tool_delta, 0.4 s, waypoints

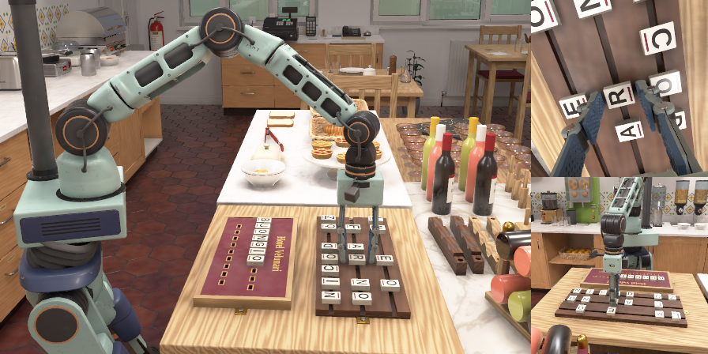R 195 597 1213, 0 100 -1, -100 0 8, 47. Base. Camera 629, 0 33 95, 100 1 0

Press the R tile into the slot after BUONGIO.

R500500500500500501478 B500500500
